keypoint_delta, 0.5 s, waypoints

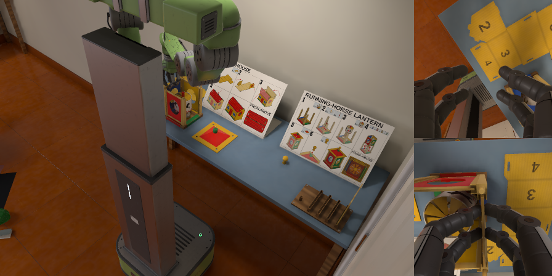R -148 974 1456, 0 100 0, -76 0 65, 0, tips 18 -7 146, 18 7 146, -18 7 146, -18 -7 146. L -346 878 1553, 0 100 0, 95 0 32, 39, tips 18 28 146, 18 -27 147, -18 -27 147, -18 27 147. Base. Camera 1160, 3 68 74, 100 -4 0

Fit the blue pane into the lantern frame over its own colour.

R500507500503499497497499503t500497500i500503500m500503500r500497500 L500500500504500501496500498t500500500i500500500m500500500r500500500
